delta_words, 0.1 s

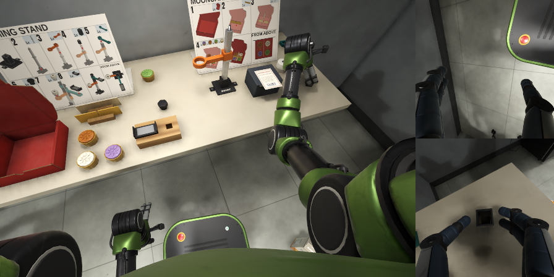R 469 541 645, 63 77 -10, -15 0 -99, 50, tips 0 -34 145, 12 33 147, -12 33 146. L -254 842 74, -8 92 38, 19 39 -90, 126, tips 0 75 145, 12 -74 147, -12 -74 147. Camera 1406, 0 86 51, 100 0 0

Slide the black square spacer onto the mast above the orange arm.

R right 2 down 9 near 1 tipaway 0 open 1t500500500m500500500 L right 0 tipaway 0i500500500m500500500
